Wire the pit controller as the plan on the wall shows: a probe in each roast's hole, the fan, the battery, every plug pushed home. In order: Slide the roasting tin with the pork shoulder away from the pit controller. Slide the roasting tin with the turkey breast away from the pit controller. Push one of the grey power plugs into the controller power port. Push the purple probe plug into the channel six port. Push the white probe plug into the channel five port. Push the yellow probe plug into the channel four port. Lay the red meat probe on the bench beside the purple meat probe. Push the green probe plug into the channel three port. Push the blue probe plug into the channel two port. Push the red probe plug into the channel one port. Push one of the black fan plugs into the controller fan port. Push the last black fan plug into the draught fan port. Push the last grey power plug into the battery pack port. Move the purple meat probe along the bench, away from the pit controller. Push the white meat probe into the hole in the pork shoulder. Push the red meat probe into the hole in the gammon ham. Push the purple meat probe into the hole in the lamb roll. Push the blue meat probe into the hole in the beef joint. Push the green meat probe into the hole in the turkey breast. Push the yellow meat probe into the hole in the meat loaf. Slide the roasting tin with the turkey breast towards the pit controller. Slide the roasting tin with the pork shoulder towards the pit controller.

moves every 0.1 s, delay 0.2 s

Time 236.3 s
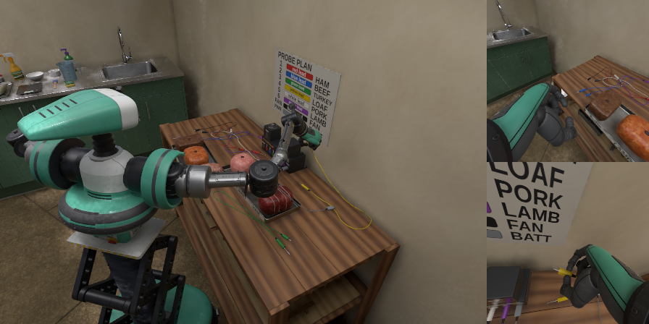C535 R570674532500594534600499502001t518535606i520557607m506546562r490544555l478543550e513644436 L366666587559581502509496400011t517472606i517434608m506456574r490460566l479461560e274651512

B545545486
B546546485
B546546485
B546546486
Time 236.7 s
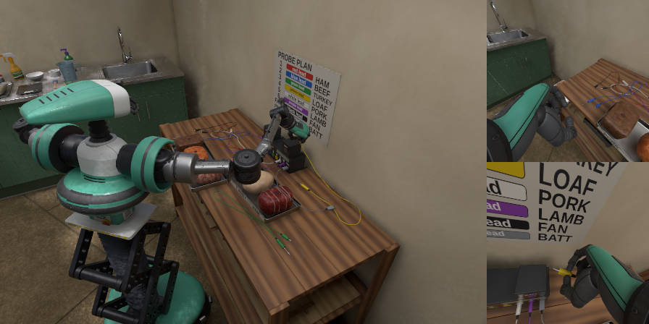C535 R561674547502594533600499498001t518535606i520557607m506546562r490544555l478543550e499644453 L359667610559581500505496400011t517472606i517434608m506456574r490460566l479461560e264651538

B545545487
B543544487
B540541487
B538539488
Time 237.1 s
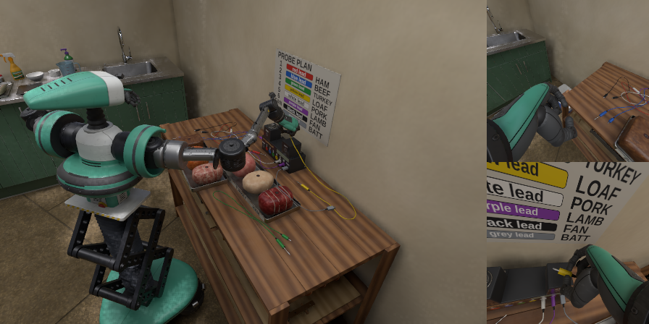C535 R552674562503594533600499494001t518535606i520557607m506546562r490544555l478543550e487644471 L352667633559581497501496400011t517472606i517434608m506456574r490460566l479461560e255651565

B535535489
B531531490
B527527492
R501500498500500500500 B522523493
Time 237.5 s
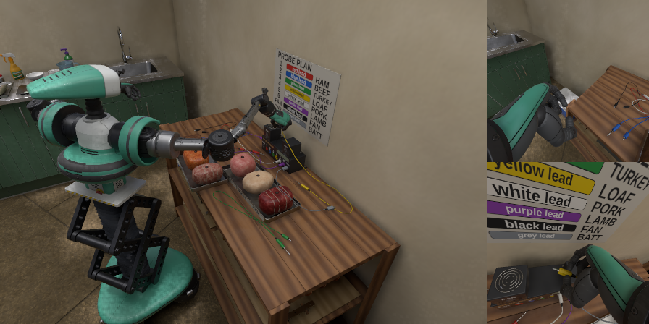C535 R545674575504594533600499491001t518535606i520557607m506546562r490544555l478543550e477644486 L348667652559581495498496400011t517472606i517434608m506456574r490460566l479461560e249651586

B517518494
B512512496
B507507498
hold
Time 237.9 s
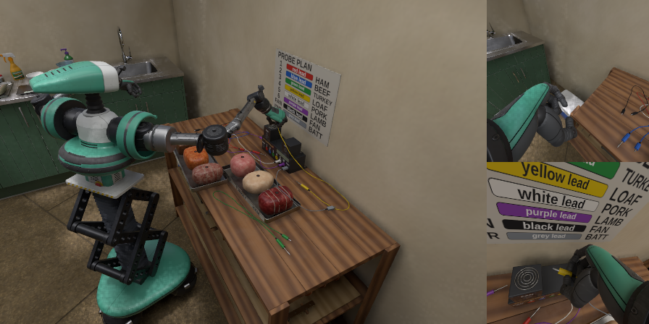C535 R541674581505594533599498489001t518535606i520557607m506546562r490544555l478543550e472644493 L346667662559581494496496400011t517472606i517434608m506456574r490460566l479461560e246651598

Rt503509496l501499501
hold
hold
hold
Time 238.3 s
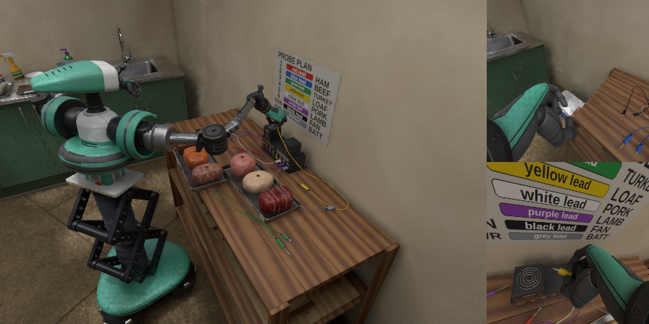C535 R542674581505594533599499489001t519535606i520557607m506546562r490544556l478542551e472644494 L346666662559581494496496400011t517472606i517434608m506456574r490460566l479461560e245651599

hold
hold
hold
R498504497500505499500
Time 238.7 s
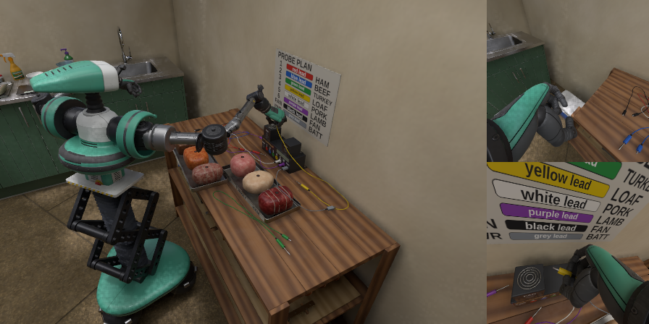C535 R541674581505594533599499489001t519535606i520557607m506546562r490544556l478542551e472644494 L346667662559581494496496400011t517472606i517434608m506456574r490460566l479461560e245651599

R495509495499510498500
R492515493498515497500
R491517492498518497500
R490519492498519497500
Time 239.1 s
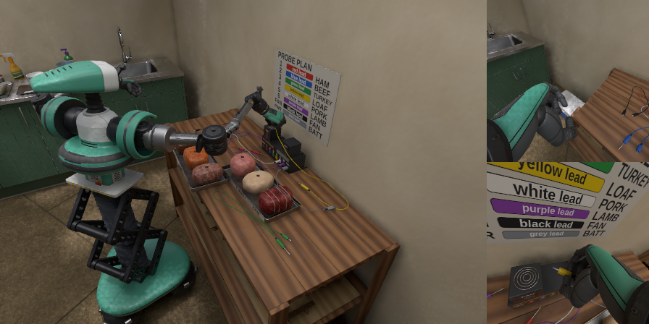C535 R540677579511594531597496477001t519535606i520557607m506546562r490544556l478542551e472645493 L346667662559581494496496400011t517472606i517434608m506456574r490460566l479461560e245651599

R490519492498520497500i501490493
R490519492498520497500t502512494i502488492
R490519492498520497500t501511495i501489493
R491519491498520497500t502514493i503488492
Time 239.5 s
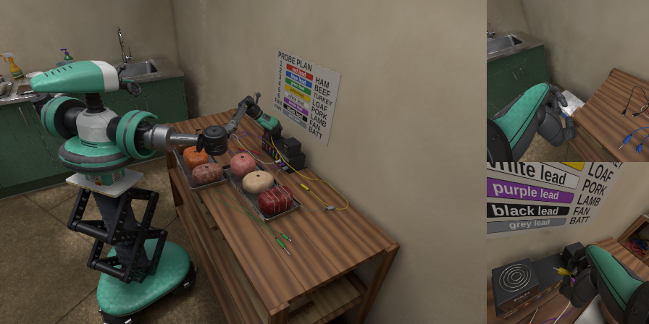C535 R536685576523594524587491452001t519535606i518557607m506546562r490544556l478542551e472646496 L346667662559581494496496400011t517472606i517434608m506456574r490460566l479461560e245651599

R491519491498520497500t502516491i503486490
R491519491497520496500
R491519492497520497500i503485490
R491520493498520497500t501513494i502487492
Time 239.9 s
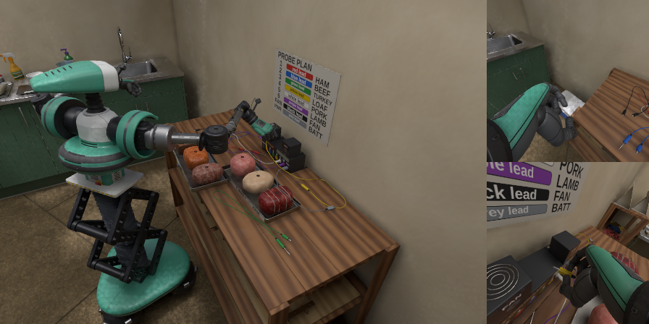C535 R533693572533593513569485430001t519536606i519557607m506546562r490544556l478542551e473648502 L346667662559581494496496400011t517472606i517434608m506456574r490460566l479461560e245651599

R491520493498520497500t502515492i503485489
R492521493498519497500t502511495i502488492r500500499l500501500e499505522
R493523494498517497500t501509496i501490494
R495531494499511498500
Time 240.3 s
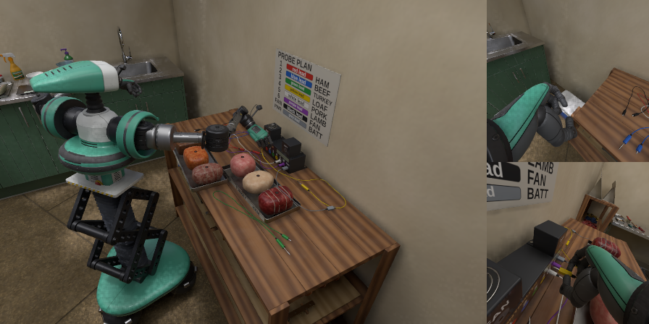C535 R530701568539592501547481414001t519535606i519557607m506546562r490544556l478542551e473651510 L346667662559581494496496400011t517472606i517434608m506456574r490460566l479461560e245652599

R497540494
R500537496500501500500l500499500
R501528499t501512494i502488492
R500514500t501515492i503486490
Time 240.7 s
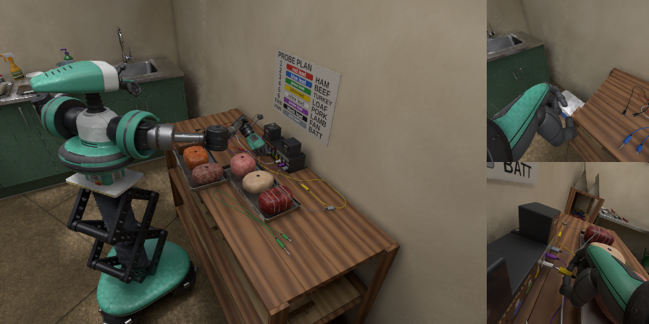C535 R529716566541591496537479410001t519535606i519557607m506546562r490544555l478542551e472655514 L346667662559581494496496400011t517472606i517434608m506456574r490460566l479461560e245652599

R500505500t501510495i502489493
Rt502509496i499490493
hold
hold
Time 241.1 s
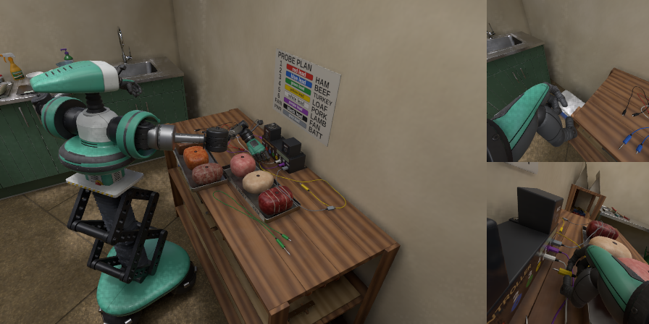C535 R529719566541591496537479410001t519535606i520557607m506546562r490543555l478542550e472657515 L346667662559581494496496400011t517472606i517434608m506456574r490460566l479461560e245652599

hold
hold
hold
R507504500499503501500
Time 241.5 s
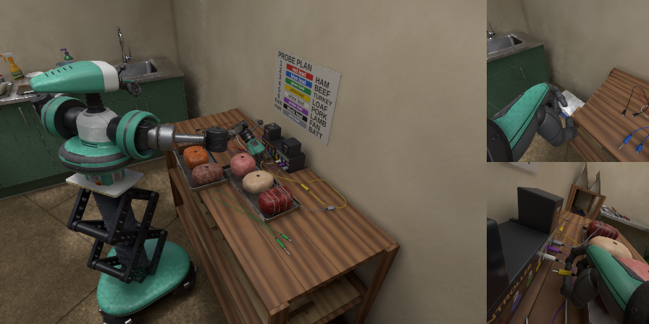C535 R529719566541591496537479410001t518535606i524556607m506546562r490543555l478542550e472657515 L346667662559581494496496400011t517472606i517434608m506456574r490460566l479461560e245652599

R515508501498505502500t503510495i497490493r500500501
R517509503498504502500
R513506504499502501500t504513493i500488491
R507502502t503515492i503487492
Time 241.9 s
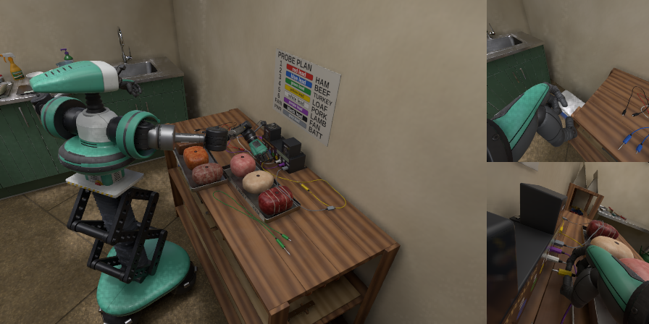C535 R533722567538592492534478408001t519535606i519557607m506546562r490543556l478542550e470659521 L346667662559581494496496400011t517472606i517434608m506456574r490460566l479461560e245652599

Rt499513493i502489495r500500499
Rt499512494i502490495
hold
Ri502489494
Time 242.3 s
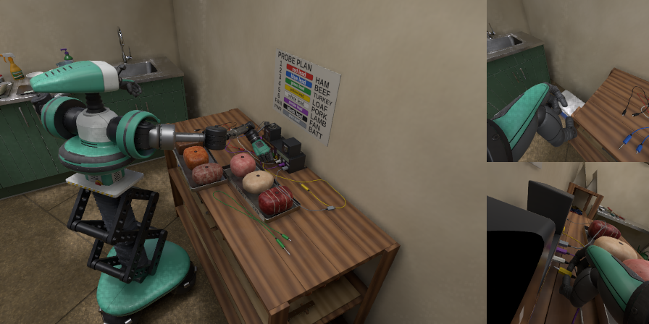C535 R535723567538592492533478408001t518535606i519557607m506546562r490543555l478542550e470659523 L346667662559581494496496400011t517472606i517434608m506456574r490460566l479461560e245652599

hold
R499499501500496501500
R499498502500492502500
R499497503501492503500
R500497504501493502500
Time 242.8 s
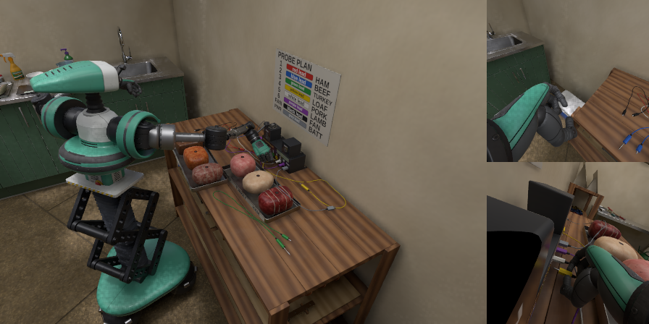C535 R535722567538592493536478409001t518535606i519557607m506546562r490543555l478542550e470659521 L346667662559581494496496400011t517472606i517434608m506456574r490460566l479461560e245652599

R500497504
R500499502
hold
hold
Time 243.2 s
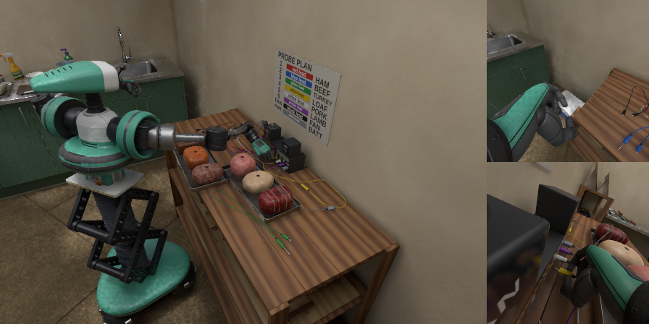C535 R535721569536593496544480413001t518535606i519557607m506546562r490543555l478542550e471658520 L346667662559581494496496400011t517472606i517434608m506456574r490460566l479461560e245652599

R501500500501500498500
R502500501502499495500
R504500502
R505500503501500498500
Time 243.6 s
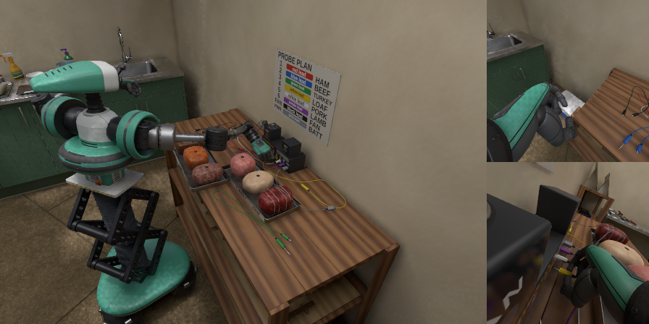C535 R535722569538593497544480412001t518535606i519557607m506546562r490543555l478542550e471658519 L346667662559581494496496400011t517472606i517434608m506456574r490460566l479461560e245652599

R507500504
R507500504
R506499505t502513493i503488493
R506499505t502515491i503485491
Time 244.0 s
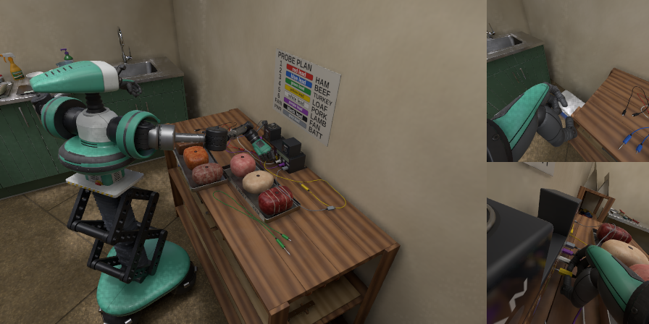C535 R537722570541591498543479412001t517536606i519557607m506546562r490543555l478542550e470659521 L346667662559581494496496400011t517472606i517434608m506456574r490460566l479461560e245652599

R505500506t503518489i504483489
R505500507t503520488i504481488
R505501507t504522486i505479485
R505501507t505523484i506477483
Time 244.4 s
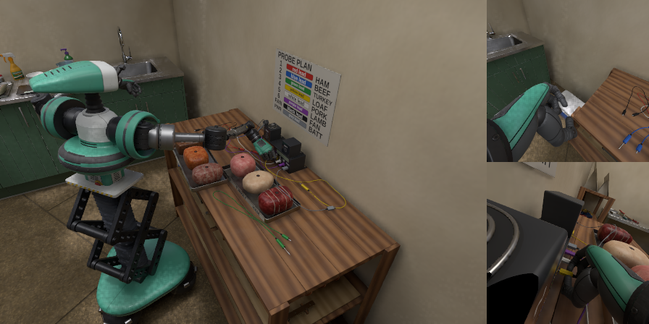C535 R538722571541591498543479412000t517536606i518557608m506546562r490543555l478542550e469659523 L346666662559581494496496400011t517472606i517434608m506456574r490460566l479461560e245652599

R505502506
R506503505t505523484
R505501503
R505499502e500496503
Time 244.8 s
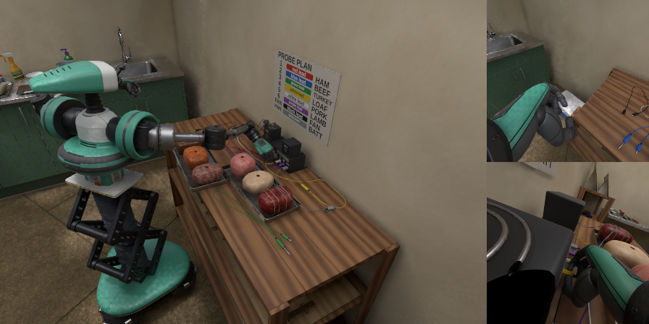C535 R539722572541591498542479412000t516537605i518558608m506546562r490543555l478542550e469660524 L346666662559581494496496400011t517472606i517434608m506456574r490460566l479461560e245652599

R505499503
R504498504
R504499504
R504500504
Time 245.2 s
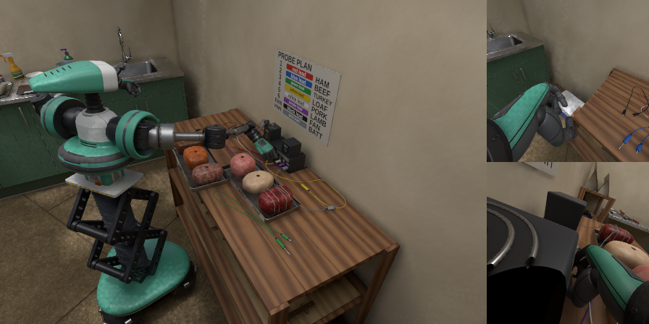C535 R539722572541591498543479412000t516537606i518558608m506546562r490543555l478542550e469659525 L346666662559581494496496400011t517472606i517434608m506456574r490460566l479461560e245651599

R502500502
R501500500
R501500499
hold
hold
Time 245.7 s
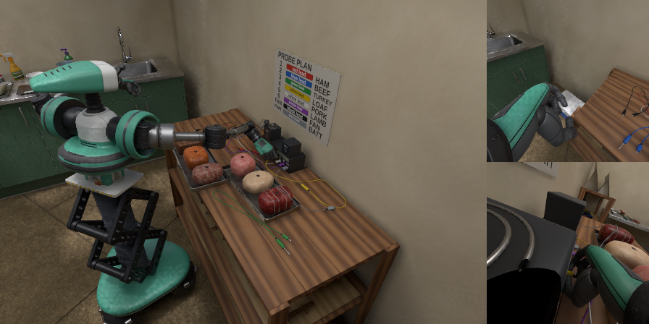C535 R539722572541591498543479412000t516537606i518557608m506546562r490543555l478542550e470658523 L346667662559581494496496400011t517472606i517434608m506456574r490460566l479461560e245651599

hold
R502500501
R503500502
R504500504
R505499506
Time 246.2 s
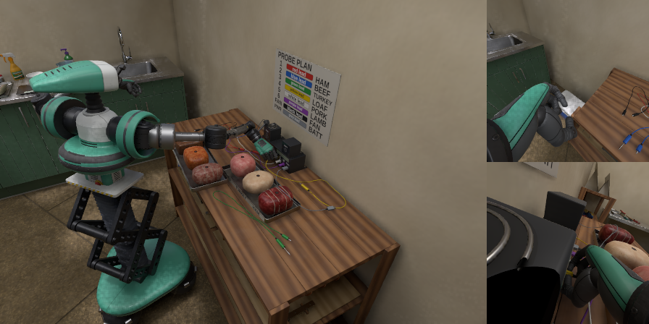C535 R539722572541591498543479412000t517537606i518557608m506546562r490543555l478542550e469658524 L346667662559581494496496400011t517472606i517434608m506456574r490460566l479461560e245651599

R505499508
R505500509
R506502509
R507503508
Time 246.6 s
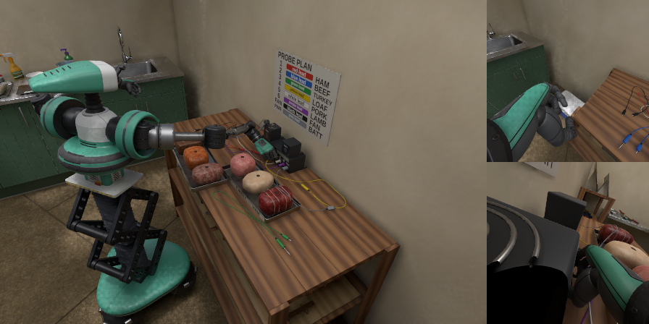C535 R539722572541591498542479412000t516537605i518558608m506546562r490543555l478542550e469659525 L346666661559581494496496400011t517472606i517434608m506456574r490460566l479461560e245651599

R508503507
R509502505
R510500504
R509499505
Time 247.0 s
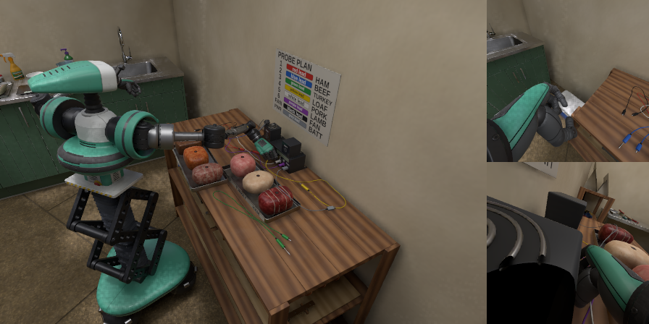C535 R540722572541591498542479412000t514538605i518558608m506546562r490543555l478542550e468659526 L345666661559581494496496400011t517472606i517434608m506456574r490460566l479461560e245651599

R508498506
R507499507
R507501506
R505501503
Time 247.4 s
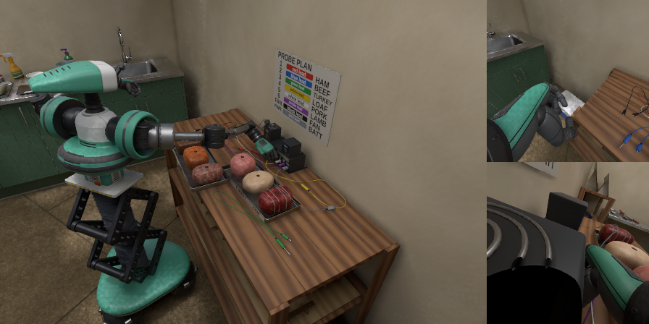C535 R540722572541591498542479412000t513538605i518558608m506546562r490543555l478542550e469659526 L345666661559581494496496400011t517472606i517434608m506456574r490460566l479461560e245651599

R503500500
hold
hold
hold
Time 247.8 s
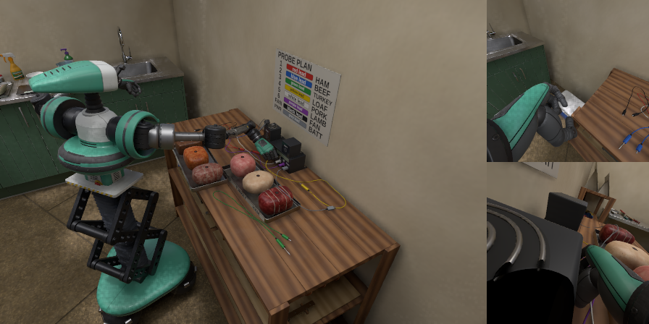C535 R540722572541591498543479412000t514537605i518558608m506546562r490543555l478542550e469659525 L346666662559581494496496400011t517472606i517434608m506456574r490460566l479461560e245651599

R501500500
R499500499
R499500499
hold
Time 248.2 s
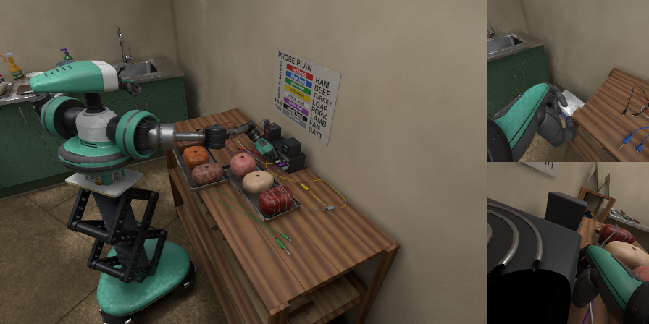C535 R540722572541591498543479412000t515537605i518558608m506546562r490543555l478542550e469659524 L346667662559581494496496400011t517472606i517434608m506456574r490460566l479461560e245651599

Rt505521486i505479485
Rt504517489i504482488l501501500
Rt503513492i503486491m500500499r500501499l500501499
Rt503510494i502488493
R500500499
Rm500500501r500499501l501500501
hold
